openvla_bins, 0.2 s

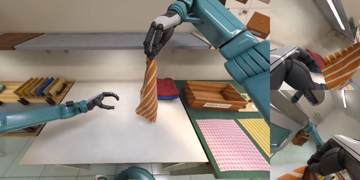R 59 -120 311, -31 82 47, -70 13 -70, 0, tips 13 40 125, 22 50 126, 4 47 123. L -109 65 476, 97 24 -9, -24 70 -68, 47, tips 15 -15 124, 21 -78 126, 4 -78 126. Base. Head 0 46. Camera 1338, 0 -70 -72

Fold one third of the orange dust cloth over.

129 132 125 130 120 115 1 128 128 128 128 128 128 128 128 128 133 130 129 126 132 129 126 128 128 128 128 128 128 128 128 128 128 128 128 128 128
